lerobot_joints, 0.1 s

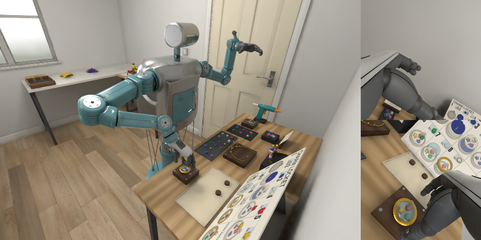R joints 85 81 -104 138 32 -54 70, 401 -287 69, 0 1 -100, 99 13 0, 54, tips 15 0 125, 15 94 126, 6 44 74. L joints 18 61 62 132 99 -83 90, 353 347 498, 45 -86 -24, -89 -46 -2, 96, tips 15 12 123, 21 -106 124, 4 -106 125. Torso joints 279. Base. Camera 783 -726 636, -59 64 -49, 73 68 0
{"right_j1.pos": 85.1, "right_j2.pos": 80.7, "right_j3.pos": -104.3, "right_j4.pos": 137.5, "right_j5.pos": 31.7, "right_j6.pos": -54.4, "right_j7.pos": 69.6, "right_grip.pos": 56, "right_thumb_x.pos": 15.3, "right_thumb_y.pos": -0.1, "right_thumb_z.pos": 124.7, "right_index_x.pos": 15.2, "right_index_y.pos": 93.6, "right_index_z.pos": 125.6, "right_middle_x.pos": 6.2, "right_middle_y.pos": 43.7, "right_middle_z.pos": 74.1, "left_j1.pos": 18.1, "left_j2.pos": 61.3, "left_j3.pos": 61.7, "left_j4.pos": 131.7, "left_j5.pos": 99.4, "left_j6.pos": -83.0, "left_j7.pos": 90.1, "left_grip.pos": 100, "left_thumb_x.pos": 15.1, "left_thumb_y.pos": 11.9, "left_thumb_z.pos": 123.1, "left_index_x.pos": 21.2, "left_index_y.pos": -105.6, "left_index_z.pos": 124.3, "left_middle_x.pos": 4.1, "left_middle_y.pos": -106.1, "left_middle_z.pos": 125.3, "t1.pos": 279.4, "forward.pos": 0.0, "left.pos": 0.0, "turn_left.pos": 0.0}

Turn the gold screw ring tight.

{"right_j1.pos": 82.6, "right_j2.pos": 82.2, "right_j3.pos": -101.3, "right_j4.pos": 140.0, "right_j5.pos": 28.1, "right_j6.pos": -63.0, "right_j7.pos": 90.9, "right_grip.pos": 56, "right_thumb_x.pos": 15.4, "right_thumb_y.pos": 0.1, "right_thumb_z.pos": 124.7, "right_index_x.pos": 15.3, "right_index_y.pos": 93.3, "right_index_z.pos": 125.6, "right_middle_x.pos": 6.2, "right_middle_y.pos": 43.7, "right_middle_z.pos": 74.2, "left_j1.pos": 18.1, "left_j2.pos": 61.3, "left_j3.pos": 61.7, "left_j4.pos": 131.8, "left_j5.pos": 99.4, "left_j6.pos": -83.0, "left_j7.pos": 90.2, "left_grip.pos": 100, "left_thumb_x.pos": 15.1, "left_thumb_y.pos": 11.9, "left_thumb_z.pos": 123.1, "left_index_x.pos": 21.2, "left_index_y.pos": -105.6, "left_index_z.pos": 124.3, "left_middle_x.pos": 4.1, "left_middle_y.pos": -106.1, "left_middle_z.pos": 125.3, "t1.pos": 279.4, "forward.pos": 0.0, "left.pos": 0.0, "turn_left.pos": 0.0}
